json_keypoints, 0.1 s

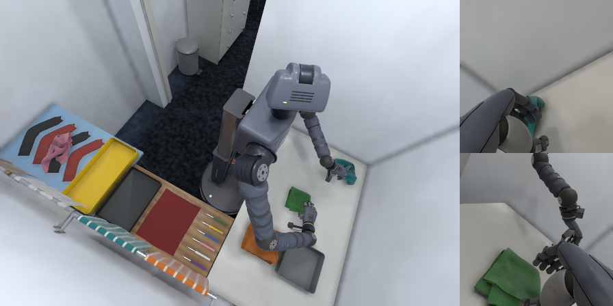R 466 -68 878, -6 37 -93, -14 92 38, 55, tips 15 12 125, 21 82 126, 4 82 125, -12 82 122, -28 85 109. L 574 232 887, 24 8 -97, -92 -31 -26, 28, tips 15 -25 125, 21 -69 125, 4 -68 125, -12 -68 122, -27 -71 109. Base. Camera 48 -497 2085, -10 38 -92, 85 51 12
{"right": {"points": [473.4, -113.0, 989.1, 471.6, -102.7, 863.8, 461.3, -33.9, 892.1], "thumb": [15.0, 11.8, 124.6], "index": [21.2, 81.7, 125.6], "middle": [4.0, 82.1, 125.2], "ring": [-12.3, 81.9, 121.5], "little": [-27.6, 84.6, 109.3]}, "left": {"points": [545.0, 221.9, 1003.5, 552.1, 224.1, 881.3, 596.4, 239.0, 893.7], "thumb": [15.0, -25.1, 124.6], "index": [20.8, -68.5, 125.1], "middle": [4.0, -68.4, 125.2], "ring": [-12.3, -68.4, 121.8], "little": [-27.2, -70.8, 109.0]}, "base": [0.0, 0.0, 0.000]}

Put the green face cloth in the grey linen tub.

{"right": {"points": [473.8, -115.9, 990.8, 471.8, -105.6, 865.5, 461.5, -36.6, 893.9], "thumb": [15.2, 11.4, 124.8], "index": [21.2, 82.1, 125.6], "middle": [3.9, 82.6, 125.4], "ring": [-12.2, 82.0, 121.5], "little": [-27.7, 84.7, 109.0]}, "left": {"points": [545.1, 221.9, 1003.5, 552.2, 224.1, 881.3, 596.4, 239.0, 893.7], "thumb": [14.9, -24.5, 124.1], "index": [20.8, -68.3, 125.0], "middle": [4.0, -68.3, 125.2], "ring": [-13.0, -67.9, 121.6], "little": [-28.0, -70.3, 109.0]}}
